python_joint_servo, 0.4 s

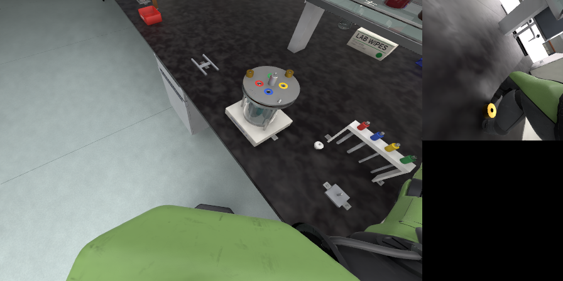R joints 36 52 34 -94 71, 320 -705 825, -29 16 -94, -47 -88 0, 23, tips 15 20 124, 15 74 125, 6 43 75, -10 40 66. Torso joints 670. Base. Camera 115 8 1407, 48 6 -87, 13 -99 0
arm.servo_j([0.622, 0.913, 0.596, -1.633, 1.241])
arm.gripper.move(0.023)
arm.move_thumb(0.015, 0.020, 0.124)
arm.move_index(0.015, 0.074, 0.125)
arm.move_middle(0.006, 0.043, 0.075)
arm.move_ring(-0.010, 0.040, 0.066)
torso.move(0.670)
base.move(0.000, 0.000, 0.000)

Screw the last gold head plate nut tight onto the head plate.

arm.servo_j([0.626, 0.912, 0.596, -1.634, 1.240])
arm.gripper.move(0.017)
arm.move_thumb(0.015, 0.025, 0.124)
arm.move_index(0.015, 0.070, 0.125)
arm.move_ring(-0.010, 0.040, 0.067)
